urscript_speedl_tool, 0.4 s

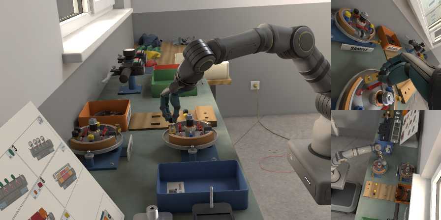R -2 368 962, 0 100 1, -62 -1 79, 10, tips 13 28 104, 20 50 105, 5 50 105. Base. Camera 463, -2 34 94, 100 5 0

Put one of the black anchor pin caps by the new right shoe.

speedl(in_tool([-0.001, 0.003, 0.015, -0.01, -0.03, -0.02]), a=5)
rq_move(255)
set_thumb([0.003, 0.004, 0.000])
set_index([0.000, 0.000, 0.000])
set_middle([0.000, 0.000, 0.000])
set_base([0.000, 0.000, 0.000])
